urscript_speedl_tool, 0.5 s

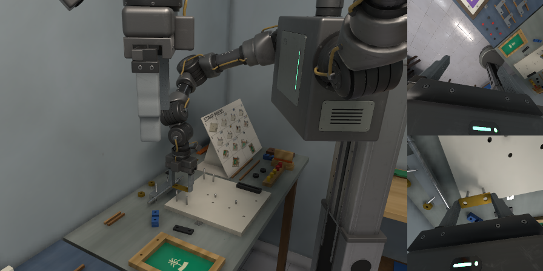R -73 610 1067, 0 100 0, 86 0 -50, 70. L -55 116 378, 0 100 0, -2 0 100, 110. Base. Camera 703, 1 36 93, 100 -2 0

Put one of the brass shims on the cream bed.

speedl(in_tool([-0.002, 0.000, 0.013, 0.00, 0.00, 0.00]), a=5) # right
rq_move(117) # right
speedl(in_tool([0.000, 0.000, 0.000, 0.00, 0.00, 0.00]), a=5) # left
rq_move(0) # left
set_base([0.000, 0.000, 0.000])
